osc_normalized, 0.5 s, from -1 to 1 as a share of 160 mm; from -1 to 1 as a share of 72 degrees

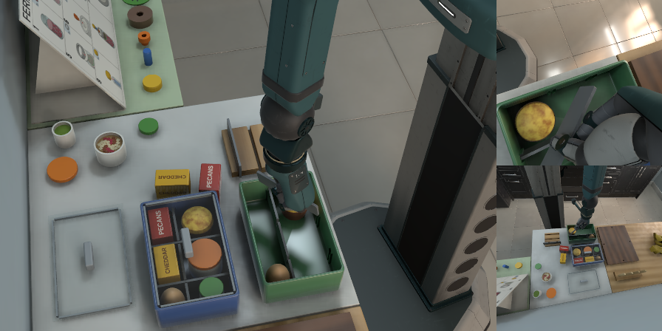R 413 108 113, 16 -58 -80, -23 76 -60, 0, tips 36 47 121, 21 46 121, 6 38 69. Camera 725 746 1076, -24 -57 -78, -93 38 0

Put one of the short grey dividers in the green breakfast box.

[0.008, 0.036, -0.003, 0.001, 0.001, 0.115, 1.00, 0.000, 0.000, 0.000, 0.000, 0.000, 0.000, 0.000, 0.000, 0.000]
